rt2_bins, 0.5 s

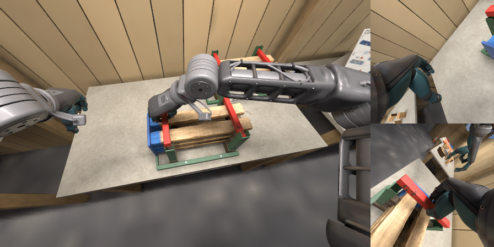R 478 21 229, 27 1 -96, -1 100 1, 16, tips 16 31 124, 23 62 126, 7 62 125, -10 43 56. L 482 275 288, 2 34 -94, -100 0 -2, 64, tips 15 -7 124, 23 -86 125, 7 -86 125, -10 -41 66. Base. Head -10 60. Camera 225 -12 605, 49 -9 -87, -17 -98 0

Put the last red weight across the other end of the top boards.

0 131 128 105 129 126 128 250 128 128 128 128 128 128 128 128 128 128 128 128 128 128 128 128 128 128 86 128 128 128 128 128 128 128 128 128 128 128 128 128 128 128 128 128
